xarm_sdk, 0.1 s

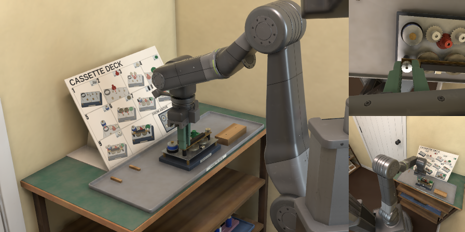R 398 245 881, 0 0 -100, 85 -53 0, 16. Base. Camera -882 353 1531, 91 -6 -40, -8 -100 -4
arm.set_servo_cartesian([397.9, 245.0, 880.7, 179.8, -0.2, 57.7])
arm.set_gripper_position(122)
base.move(0.0, 0.0, 0.0)

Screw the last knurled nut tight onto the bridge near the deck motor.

arm.set_servo_cartesian([398.2, 245.5, 879.4, 179.7, -0.1, 57.5])
arm.set_gripper_position(238)
base.move(-0.1, 0.0, 0.0)
